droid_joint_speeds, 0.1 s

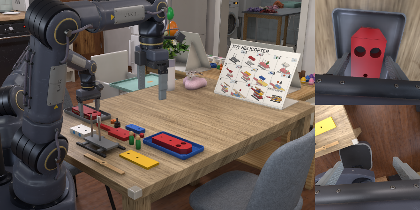R joints -24 5 -6 90 -19 91 19, 385 -202 358, 0 0 -100, 0 -100 0, 110. L joints 43 52 4 53 -20 63 -110, 489 597 21, 0 0 -100, -97 -23 0, 79. Torso joints 465. Base. Camera -161 -1186 693, 47 82 -32, 87 -50 0

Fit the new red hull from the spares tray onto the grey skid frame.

[0.00, 0.00, 0.00, 0.00, 0.00, 0.00, 0.00, 0.00, -0.02, -0.08, 0.01, 0.00, 0.01, 0.08, 0.00, 0.29, 0.001, 0.000, 0.000, 0.00]
